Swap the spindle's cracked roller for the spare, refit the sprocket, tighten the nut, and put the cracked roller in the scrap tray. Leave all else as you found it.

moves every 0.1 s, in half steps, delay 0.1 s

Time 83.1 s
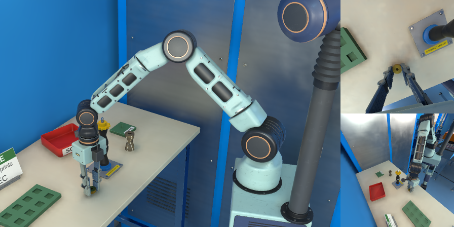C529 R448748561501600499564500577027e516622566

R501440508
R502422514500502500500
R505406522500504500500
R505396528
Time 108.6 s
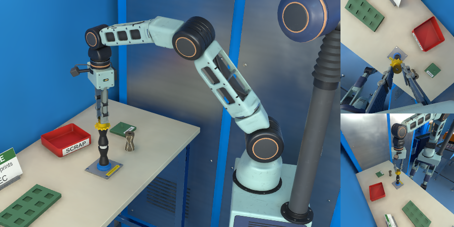C529 R453700596500600500462501593027e523610547

R499502498500564500500
hold
hold
hold
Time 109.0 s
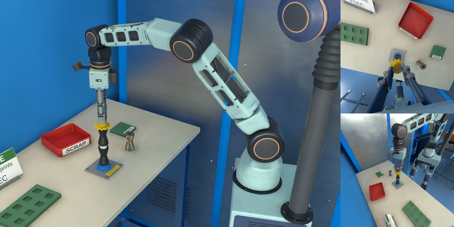C529 R453700596500600500500500600027e522611544

R499502498500496500510
R499502498500486500500
R500500500500450500500
R502500504500416500500
R501500502500402500500
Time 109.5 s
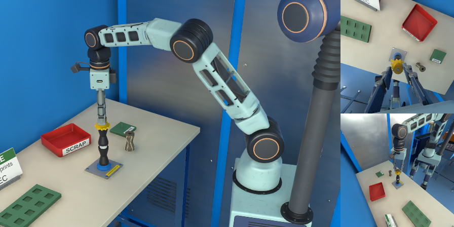C529 R453700595501600500482500598037e522611545

R500500500500400500500
R502500499500398500500
R503500501500398500500
R500498500500400500500
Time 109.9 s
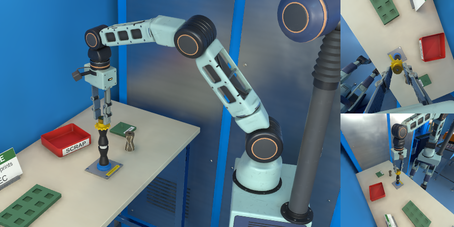C529 R454700595500600500414500552037e526609550

R498500501500400500500
R498500501500398500500
R500500500500400500500
R500498500500398500500
